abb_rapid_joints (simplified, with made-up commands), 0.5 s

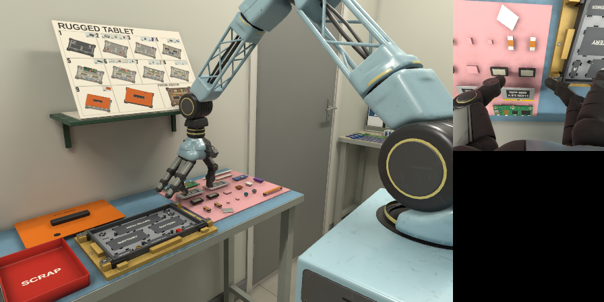R joints 21 41 18 100 -18 39 -78, 745 -86 76, 4 0 -100, 10 100 1, 80, tips 0 -59 176, 30 125 157, 0 44 178, -30 125 157. Torso joints 478. Base. Camera -9 570 461, 66 -71 -25, -73 -68 0
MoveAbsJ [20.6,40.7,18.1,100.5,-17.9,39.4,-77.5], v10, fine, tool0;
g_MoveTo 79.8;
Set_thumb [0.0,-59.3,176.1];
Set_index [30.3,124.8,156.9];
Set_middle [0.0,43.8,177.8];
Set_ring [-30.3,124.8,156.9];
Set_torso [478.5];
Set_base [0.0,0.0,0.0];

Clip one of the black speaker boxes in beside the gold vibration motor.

MoveAbsJ [20.5,40.9,17.8,100.5,-18.2,38.9,-77.3], v10, fine, tool0;
g_MoveTo 45.8;
Set_thumb [0.0,-40.4,176.1];
Set_index [30.3,124.7,157.0];
Set_middle [0.0,28.1,177.8];
Set_ring [-30.3,124.8,157.0];
Set_base [0.1,0.0,0.0];
